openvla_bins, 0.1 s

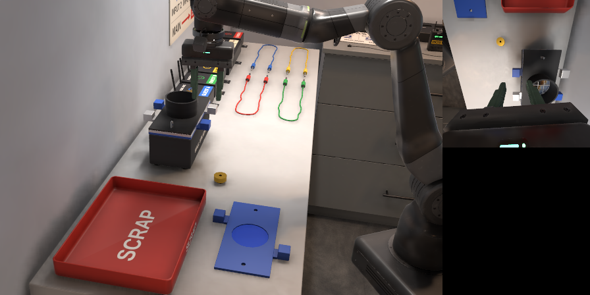R -33 -123 1180, -4 88 48, -99 -8 6, 44. Base. Camera 1483, 5 -87 -48

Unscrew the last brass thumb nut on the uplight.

123 121 139 127 160 146 102 128 128 128
